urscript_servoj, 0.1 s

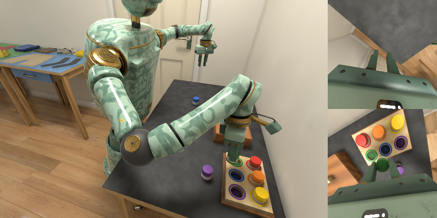R joints 71 42 -44 98 115 -141 104, 570 -284 902, 16 -3 -99, -17 -98 1, 33. L joints 96 88 -72 127 139 -123 23, 375 396 949, -1 0 -100, -86 -51 1, 24. Torso joints 228. Base. Camera 464 -676 1298, -26 79 -56, 95 32 1
servoj([1.2437, 0.7281, -0.7603, 1.7138, 2.0112, -2.4663, 1.8111]) # right
rq_move(178) # right
servoj([1.6781, 1.5407, -1.2619, 2.2211, 2.4323, -2.1510, 0.3986]) # left
rq_move(199) # left
set_torso([0.228])
set_base([0.000, 0.000, 0.0000])

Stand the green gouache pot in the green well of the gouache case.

servoj([1.2661, 0.6632, -0.7777, 1.6589, 1.9740, -2.4461, 1.6985]) # right
rq_move(189) # right
servoj([1.6797, 1.5412, -1.2607, 2.2214, 2.4352, -2.1527, 0.3997]) # left
set_base([0.000, 0.000, 0.0001])
